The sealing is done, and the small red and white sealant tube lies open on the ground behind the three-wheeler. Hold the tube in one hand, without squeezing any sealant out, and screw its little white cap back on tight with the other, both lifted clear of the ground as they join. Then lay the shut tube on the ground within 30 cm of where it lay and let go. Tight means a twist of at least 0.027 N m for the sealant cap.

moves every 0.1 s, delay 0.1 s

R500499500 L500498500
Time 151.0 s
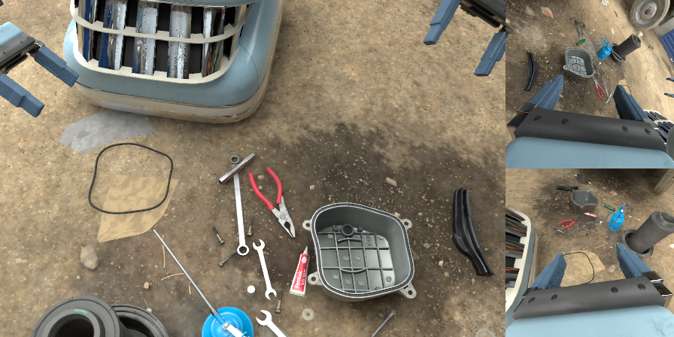C557 R416645378576554462477468408094e356536413 L578633386454555431413459526094e569530436

R500501500 L500501500
R500508500e500510500 L500507500e500509500
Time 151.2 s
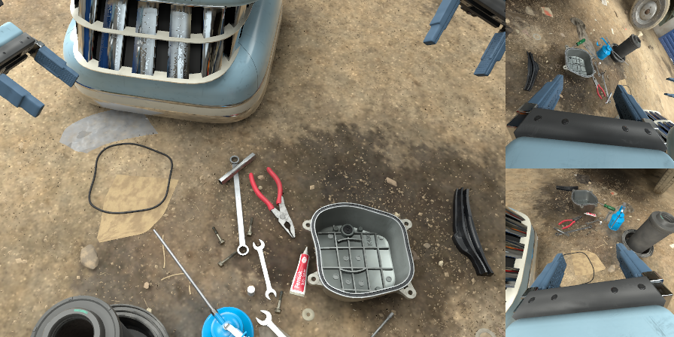C557 R416645378576554462477468408094e356536413 L578633386454555431413459526094e569530436

R500517501e500519500 L500516501e500518500
R500524501e500526499 L500524501e501525500
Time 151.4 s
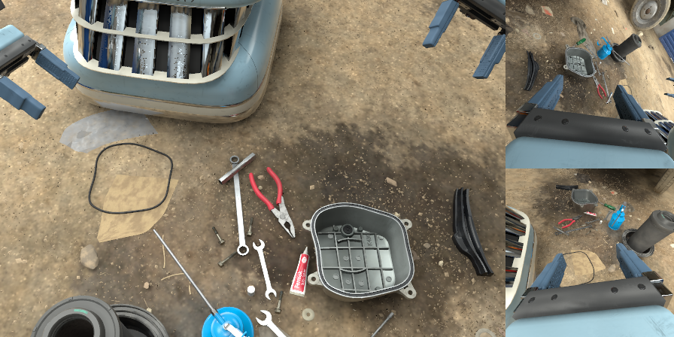C557 R416648378575554462477468408094e356537413 L578636386454555431413459526094e569531436

R500525500e499527498 L499525500e502526499
R500524500e499526498 L499524500e502525499
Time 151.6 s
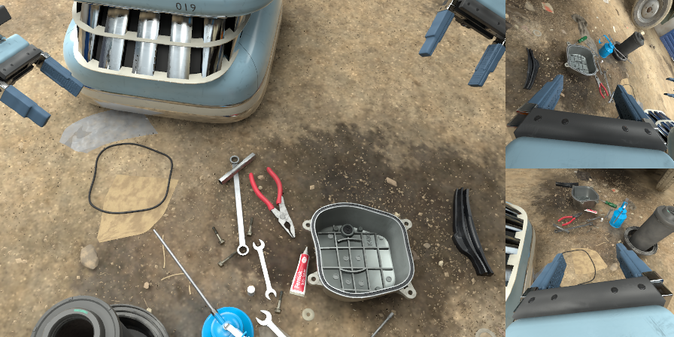C557 R416653378576554462477468408094e356542413 L578641386454555431413459526094e569536436

R500521500e500523499 L500521500e500523500
R499517501e501519502 L500517501e499520501
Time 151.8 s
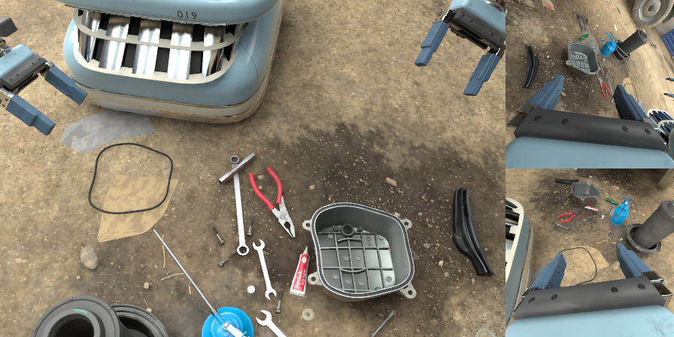C557 R416658378576554462477468408094e356548412 L577646386453555431413459526094e569541435

R499511501e501513503 L500511500e497515501
hold
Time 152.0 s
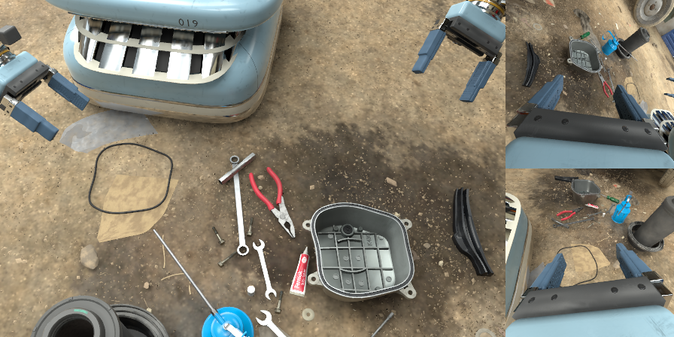C557 R416661378576554462477468408094e356552413 L578650386454555431413459526094e569545436

hold
L500498501
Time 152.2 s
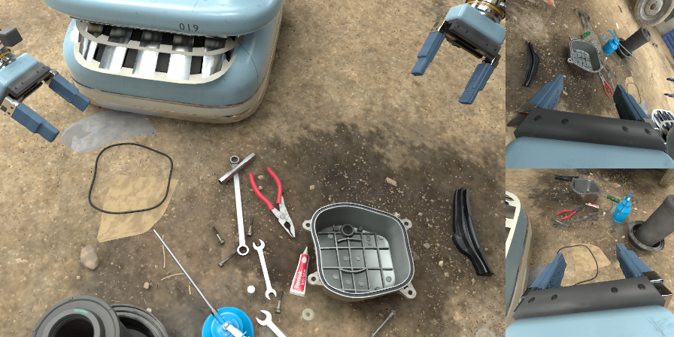C557 R416662378576554462477468408094e356553413 L578650386454555431413459526094e569547436

R500500500
hold
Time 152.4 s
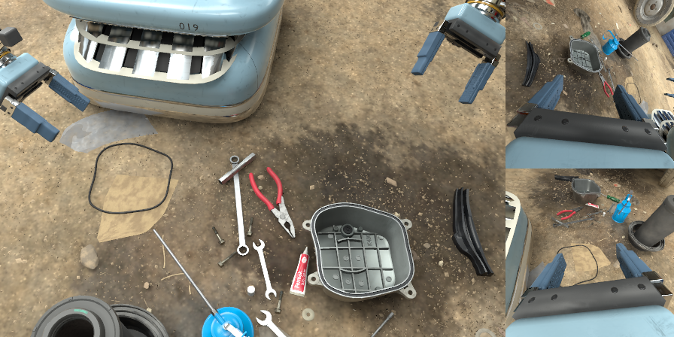C557 R416662378576554462477468408094e356553413 L578650386454555431413459526094e569547436

R501499499500500500460 L500498500500500500460
R504500497501501500460 L500498500500500500460
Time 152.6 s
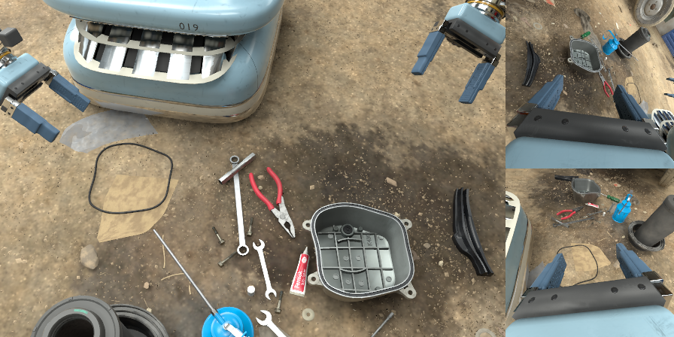C557 R416662378575554462477468408094e356553413 L578650386454555431413459526094e569547436

R508502494502502500460 L500498500500500500460
R516504489503504501460 L500499500500500500460
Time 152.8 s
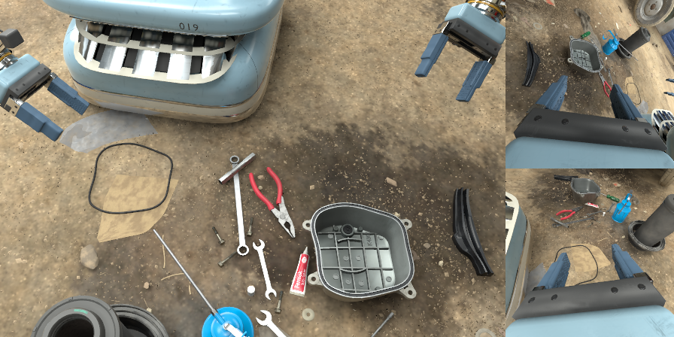C557 R417662377575554462476469408072e357553413 L578650386454555431413459526073e569547436

R523506483505506501463 L499499500500500500460
R531509478506509502500
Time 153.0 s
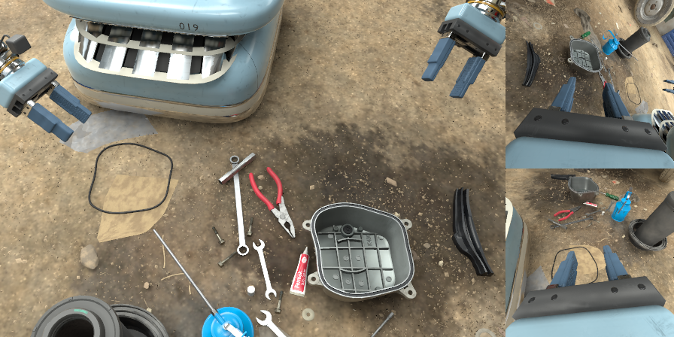C557 R421664375574556461474471408043e358554411 L578650386454555431413459526044e569547436

R537511473508511502500
R540511471508511502500 L500498501
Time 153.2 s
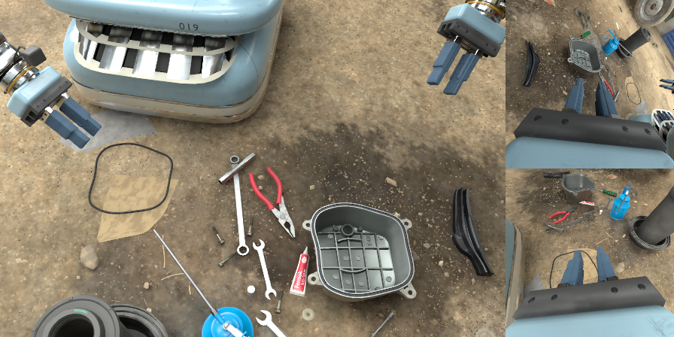C557 R425665371572557460470474408027e362555408 L577650386454555431413459526025e569547436

R541511471508511502500
R540511471507512502500
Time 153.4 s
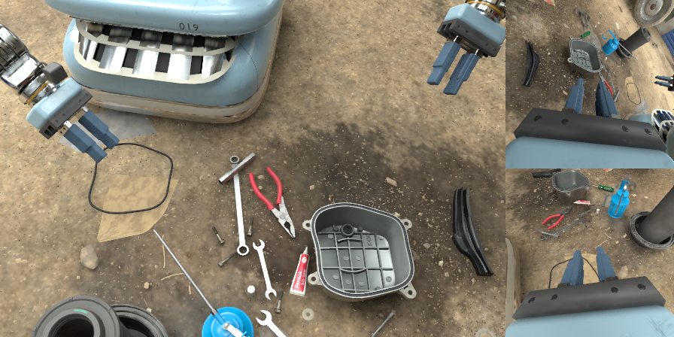C557 R435668364567561458462480410027e369557403 L577650386454555431413459526025e569547436

R540511471507513502500 L500498500
R540511471507513502500
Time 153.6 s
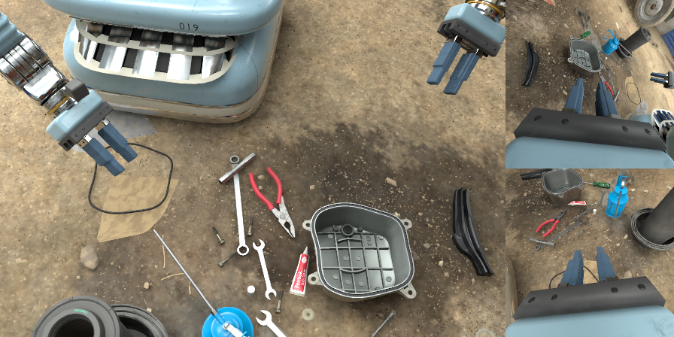C557 R443671358563564456455484412027e378558399 L578650386454555431413459526025e569547436

R541511470507512502500
R541511471507512501500e556509492
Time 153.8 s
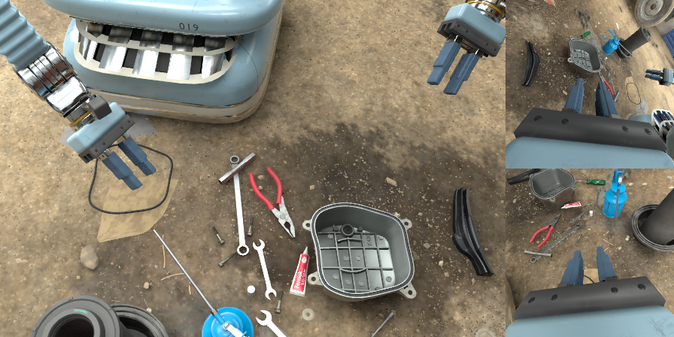C557 R451674353558567455448488415027e387560396 L578650386454555431413459526025e569547436

R541511471507513501500e565507497
R540511471506513502500e571508502
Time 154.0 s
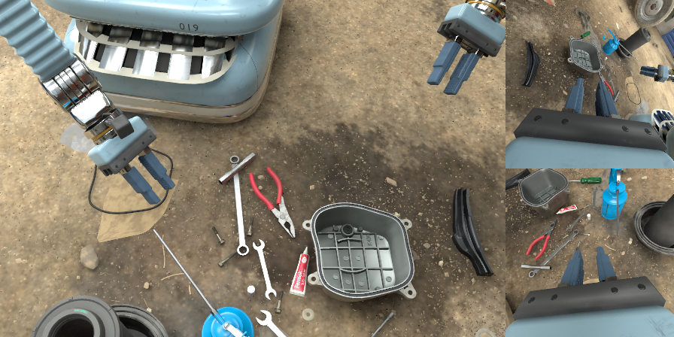C557 R459676347554570454442492419027e397562394 L578650386454555431413459526025e568547436

R540510470506513502500e572511506
R540510470505514501500e567516509
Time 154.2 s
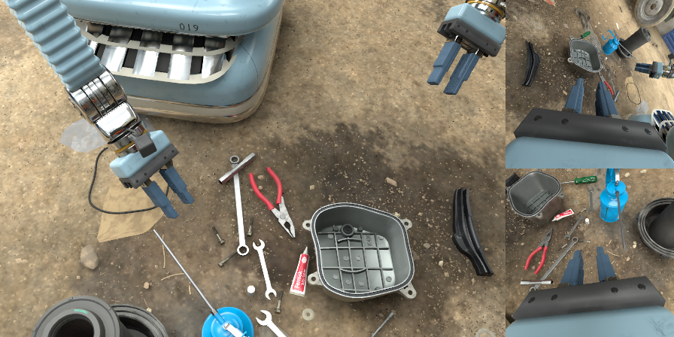C557 R467679341549573453435495424027e410563394 L578650386454555431413459526025e568547436

R540510470505514501500e561521511
R539512471504513501500e554528511
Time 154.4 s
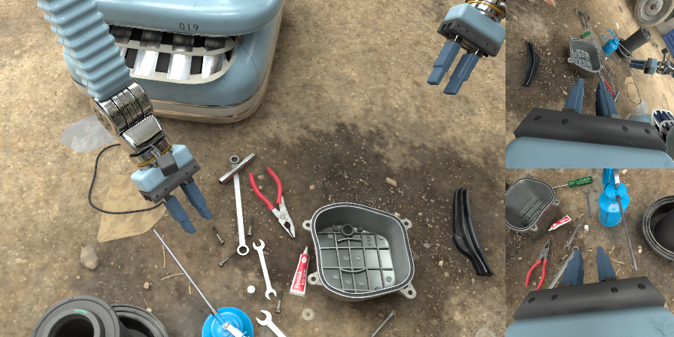C557 R475681335545575451428498430027e423566396 L578650386454555431413459526025e568547436

R535512472503512502500e544531510
R530515476502510501500e532535506
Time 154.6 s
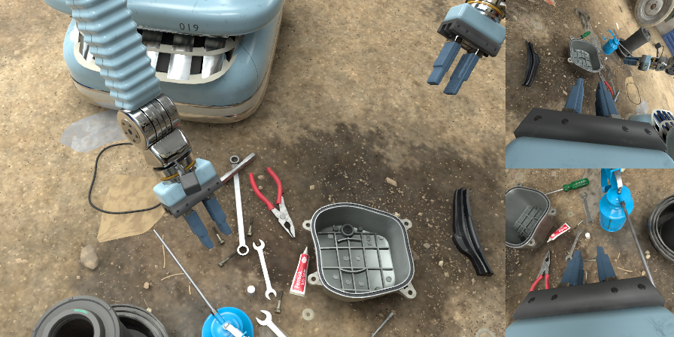C557 R483684330540577451423499436027e433571397 L578650386454555431413459526025e568547436

R524517480502507501500e522537503
R515519485501504501500e512535500
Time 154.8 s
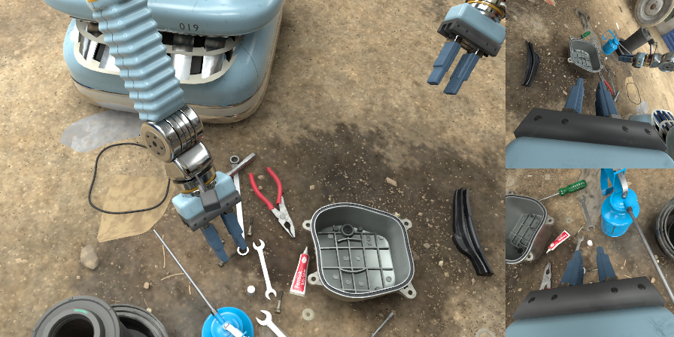C557 R489688325537578450419500441027e439578398 L578650386454555431413459526025e568547436

R509516488
R504512492
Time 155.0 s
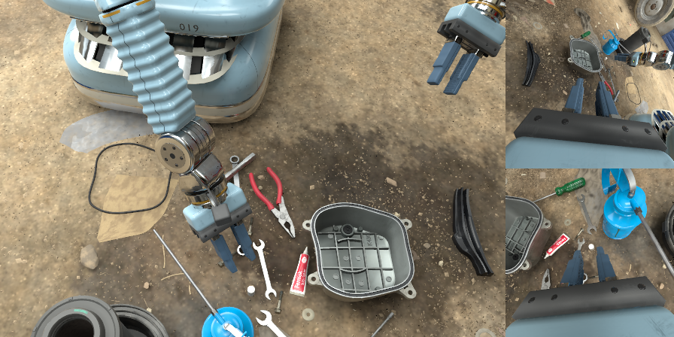C557 R491691323535579450418500443027e442585398 L578650386454555431413459526025e568547436

R502507495499501499500
R501502498
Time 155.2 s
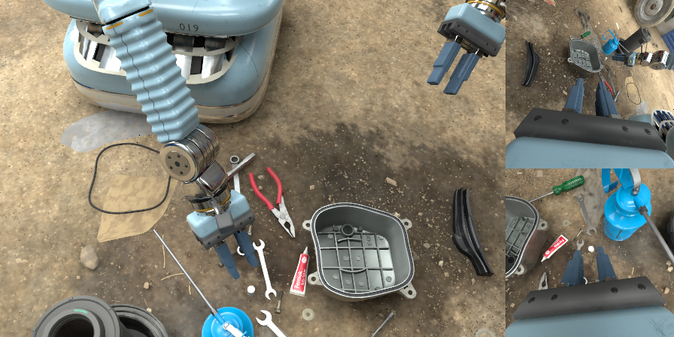C557 R492694321535579450418500443027e441590398 L578650386454555431413459526025e568547436

hold
R500499500500500500500
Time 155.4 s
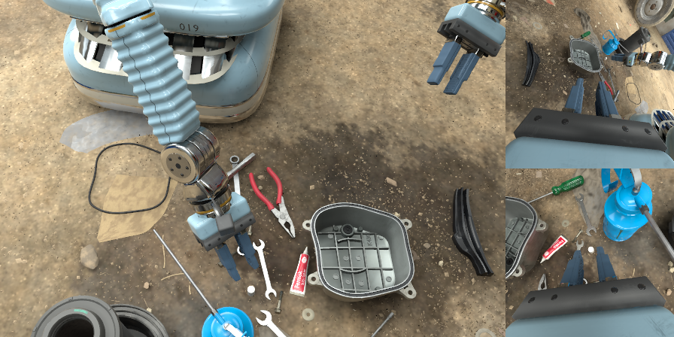C557 R493695321535579449417500444027e442591398 L578650386454555431413459526025e568547436

hold
hold
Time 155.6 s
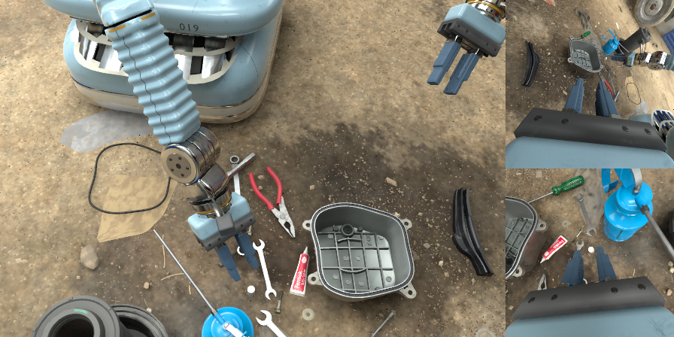C557 R493695321535579449417500444027e442591398 L578650386453555431413459526025e568547436

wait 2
R499497500
R500496500 L500497501
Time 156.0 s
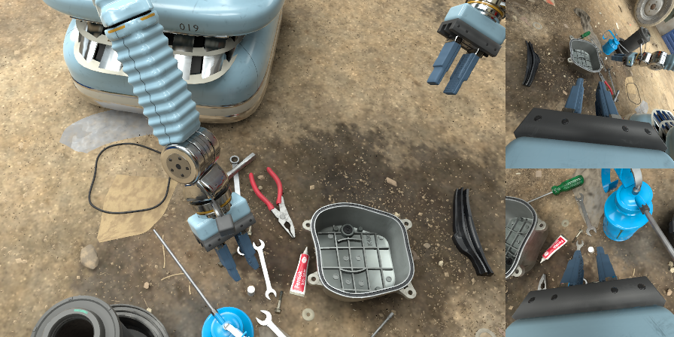C557 R493695321535579449417500444027e442591398 L578650386453555431413459526025e568547436

R500496500
hold
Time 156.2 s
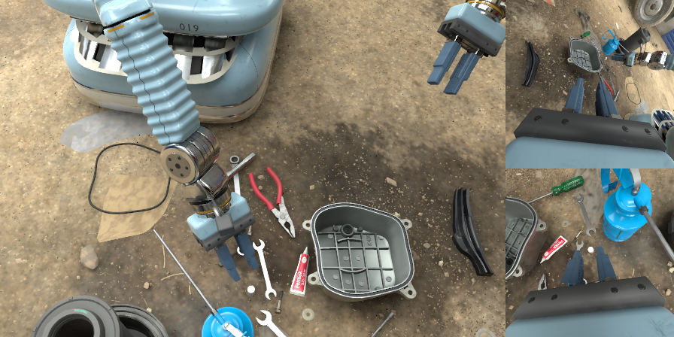C557 R493695321535579449417500444027e442591398 L578650386453555431413459526025e568547436

hold
R500502500
R501506499
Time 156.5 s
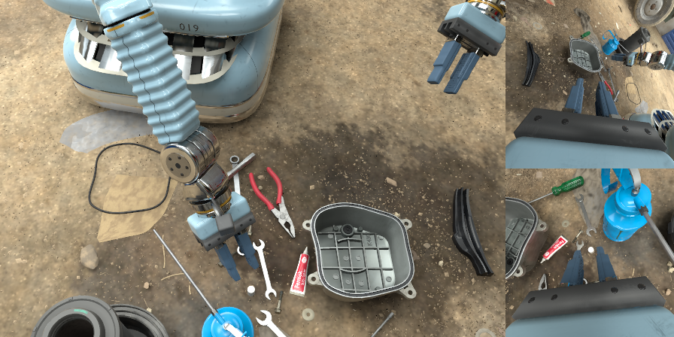C557 R493694321535579449417500444027e442591398 L578650386453555431413459526025e568546436

R502513497
R503517495
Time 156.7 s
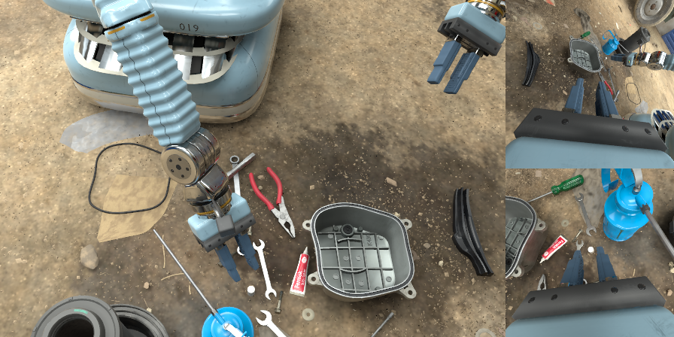C557 R493696321535579449417500444027e442592398 L578650386453555431413459526025e568546436

R504521494
R506520493
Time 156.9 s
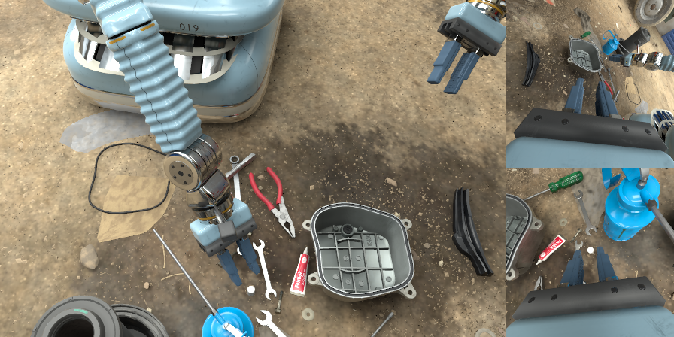C557 R493698320535579449417500444027e441597397 L578650386453555431413459526025e568546436

R505516493
R503512495
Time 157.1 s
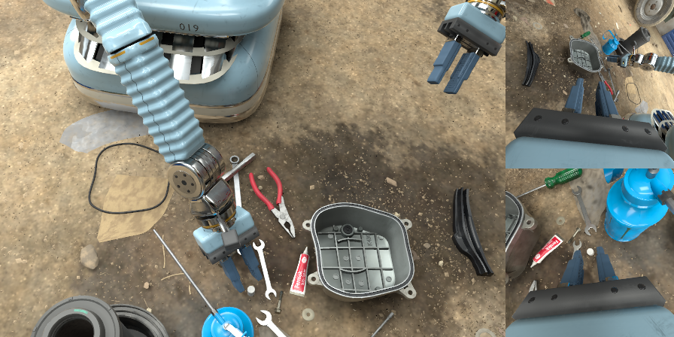C557 R495704318535579449417500444027e439604397 L578650386454555431413459526025e568546436

R501507496
R501504498499500500497
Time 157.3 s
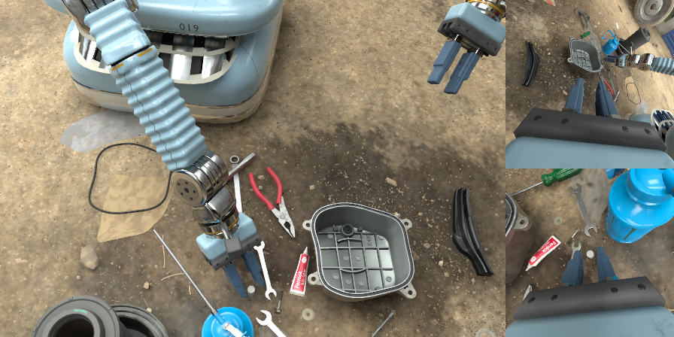C557 R495707317535579449417500444027e438610397 L578650386454555431413459526025e568546436

R500501499
R500499500500500500497
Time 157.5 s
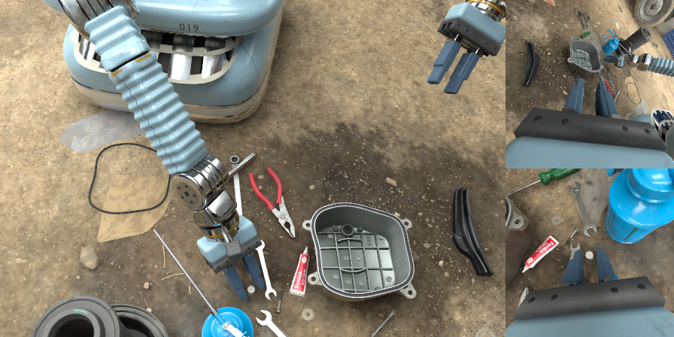C557 R495708317535579449417500444024e438612397 L578650386453555431413459526025e568546436

hold
R500498500500500500497
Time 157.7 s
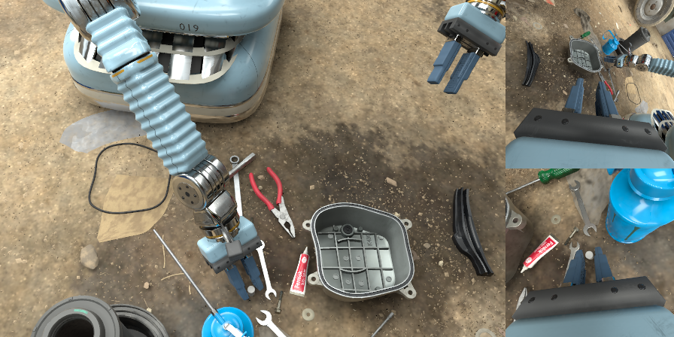C557 R495709317534579449417500444021e438613397 L578650386453555431413459526025e568546436

hold
R500498500500500500497
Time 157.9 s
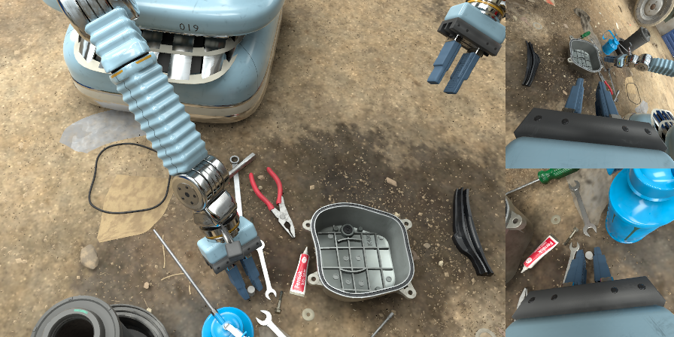C557 R495709317534579449417500444018e438613397 L578650386453555431413459526025e568547436

hold
R500498500500500500497
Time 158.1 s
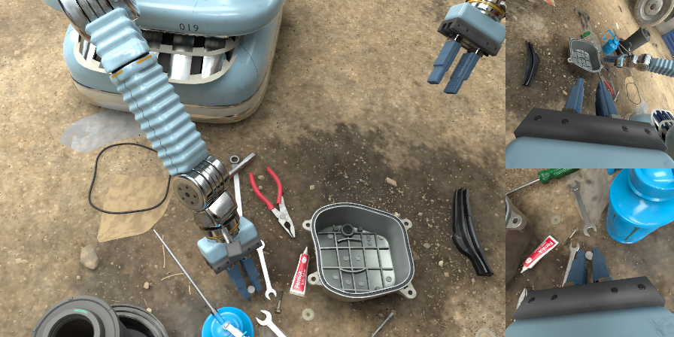C557 R496709317534579449417500444015e438613397 L578650386453555431413459526025e568547436

hold
R500498501499500500497
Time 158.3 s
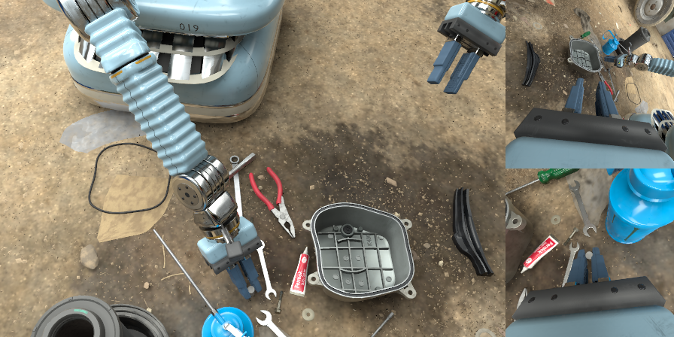C557 R495709316534579449417500444013e437613397 L578650386453555431413459526025e568547436

hold
hold
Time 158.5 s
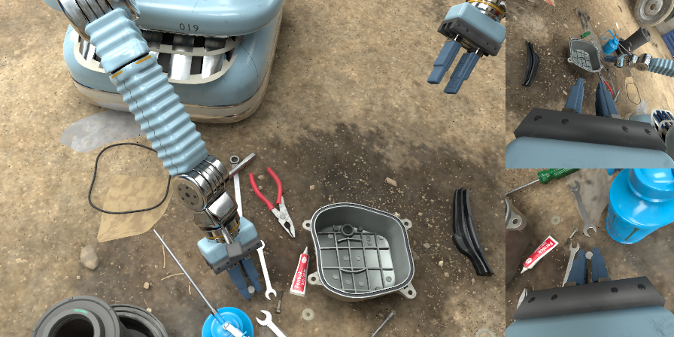C557 R496709316534579449417500444013e438613397 L578650386453555431413459526025e568547436

R499496501
R499493502 L499498500
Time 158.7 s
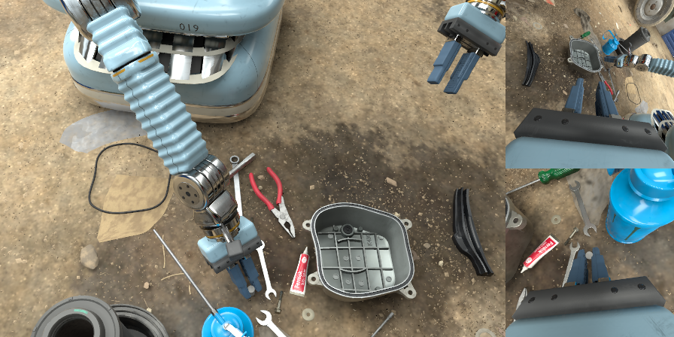C557 R496709317534579449417499444013e438613398 L578650386453555431413459526025e568547436

R498488504501500500500 L496499497501500498500
R496482506 L492502493502500496500
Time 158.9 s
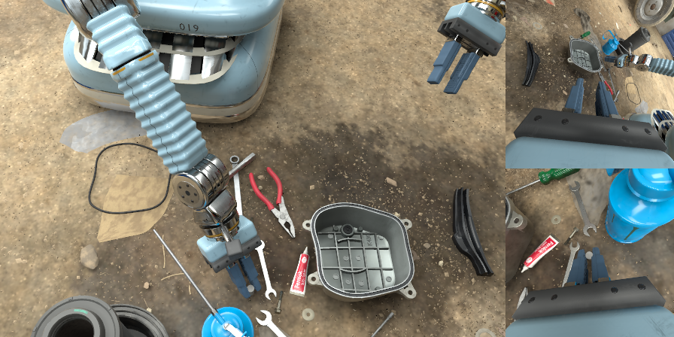C557 R495708317534579449417499444013e438611397 L578650386453555431413459526025e568546436

R493474510501498501500 L485505486505500494500
R491469514501495503500 L478509480507499491500
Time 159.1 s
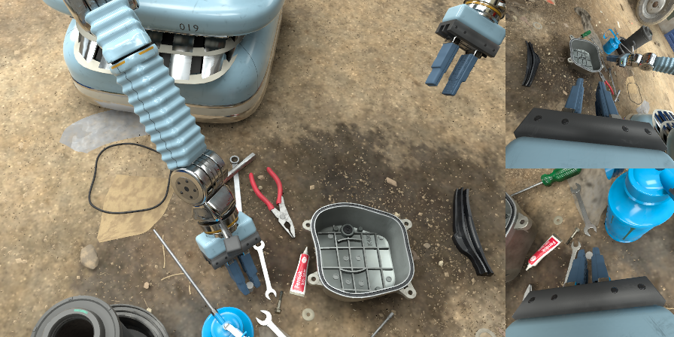C557 R495705318534579449417500444013e439606397 L576651385455557432412460525025e567545435

R489468518501490507500 L470512473510499488500
R488470520500484510500 L466515469512500486500
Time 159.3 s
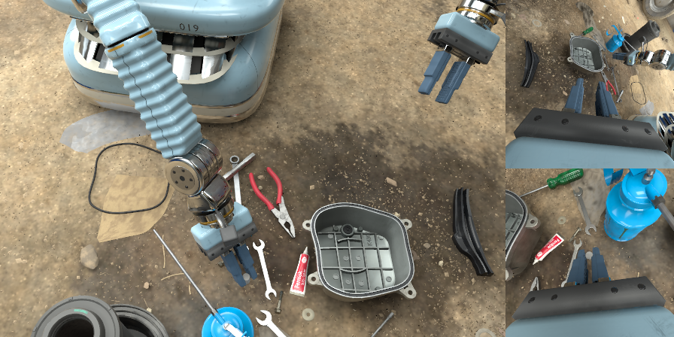C557 R493699320535580450419499442013e440596397 L572653381458562434410464523025e565543433

R487476521498476514500 L464516467513500485500
R486481522497470516500e472474492 L463516466514500484500
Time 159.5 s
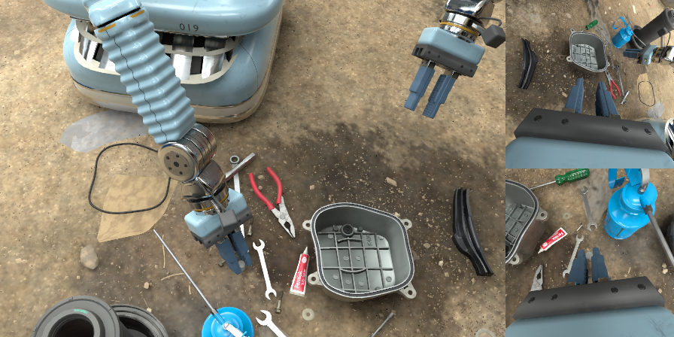C557 R491693324534582453425494434013e438587396 L566656375465571439407471520025e561540430

R486485523496466517500e468481491 L463515467514500484500
R485486523496464517500 L464514468514500485500
